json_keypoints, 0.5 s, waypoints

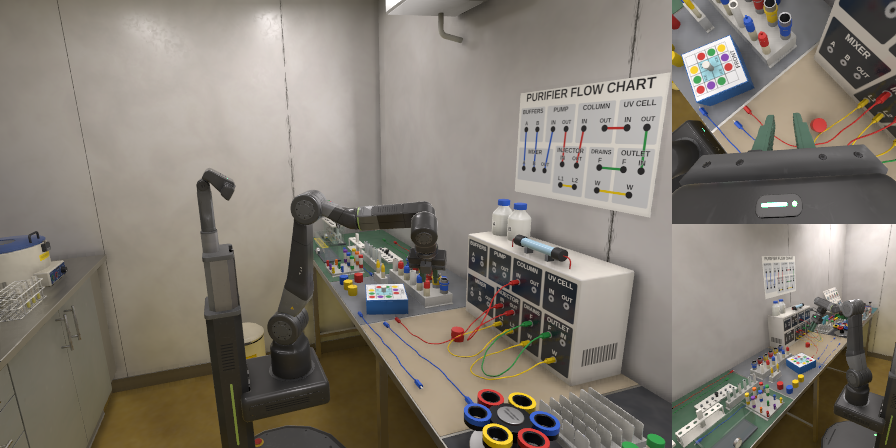R 502 -207 199, 32 40 -86, 79 -61 1, 26. Base. Camera -112 -1289 683, 26 94 -23, 96 -28 -4
{"arm": {"points": [464.4, -255.2, 302.2, 484.2, -192.9, 199.0, 520.5, -220.6, 199.3]}, "base": [0.0, 0.0, 0.000]}

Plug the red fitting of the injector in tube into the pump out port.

{"arm": {"points": [446.1, -203.6, 280.8, 427.6, -142.3, 176.7, 473.2, -145.1, 177.0]}, "base": [0.1, 0.0, 0.000]}
